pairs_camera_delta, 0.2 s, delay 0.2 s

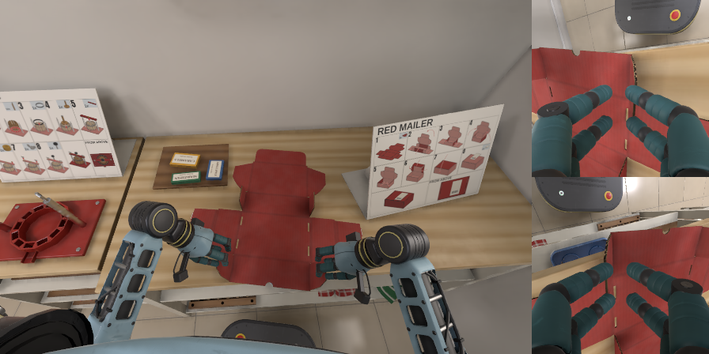R 147 227 589, -45 49 75, -89 -34 -31, 12, tips 18 -14 130, 19 14 130, -19 14 131, -19 -13 130. L -118 204 605, 45 56 70, -89 19 42, 12, tips 19 12 130, 19 -16 131, -19 -16 131, -19 14 130. Base. Head 6 54. Camera 690, 0 -59 -81

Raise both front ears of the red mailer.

R: position x=-2 y=+2 z=+2 rotation rx=+0.0 ry=-0.1 rz=+0.2 grip=+9 thumb thumb_x=+0 thumb_y=-6 thumb_z=+3 index index_x=+0 index_y=+2 index_z=+0 middle middle_x=+0 middle_y=+2 middle_z=+0 ring ring_x=+0 ring_y=-4 ring_z=+2 | L: position x=+2 y=+3 z=+2 rotation rx=-0.4 ry=+0.3 rz=+0.0 grip=+5 thumb thumb_x=+0 thumb_y=+5 thumb_z=+1 index index_x=+0 index_y=+0 index_z=+0 middle middle_x=+0 middle_y=+0 middle_z=+0 ring ring_x=+0 ring_y=+8 ring_z=+3 | base forward=+0 left=+0 turn_left=+0.0
